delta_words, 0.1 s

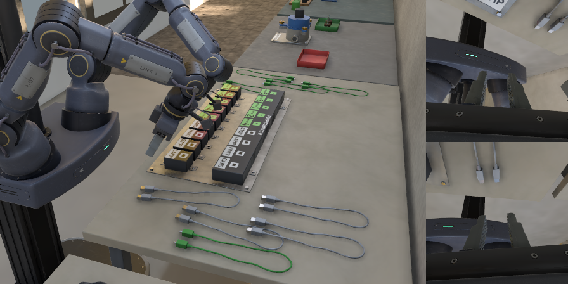R -160 584 972, -49 87 5, -9 0 -100, 30. L -150 580 1118, -72 68 -10, 13 0 -99, 30. Base. Camera 754, 0 50 86, 100 0 0

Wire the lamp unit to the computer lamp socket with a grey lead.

R left 1 down 8 tipleft 1
